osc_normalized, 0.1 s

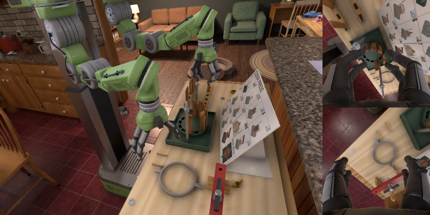R 510 -391 231, 0 0 -100, 60 80 0, 126, tips 18 -74 147, 18 74 147, -18 74 147, -18 -74 147. L 605 -4 282, 4 1 -100, 91 -42 3, 49, tips 18 32 147, 18 -33 147, -18 -31 147, -18 31 147. Base. Camera 716 -755 668, -35 74 -58, 93 35 -11

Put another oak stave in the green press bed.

[0.000, 0.000, 0.000, 0.000, 0.000, 0.000, -1.00, 0.000, 0.000, 0.000, 0.000, 0.000, 0.000, 0.000, 0.000, 0.000, 0.000, 0.000, 0.000, -0.065, 0.154, 0.011, 0.013, -0.012, 0.049, 0.27, 0.000, 0.000, 0.000, 0.000, 0.000, 0.000, 0.000, 0.000, 0.000, 0.000, 0.000, 0.000, 0.000, 0.000, 0.000]
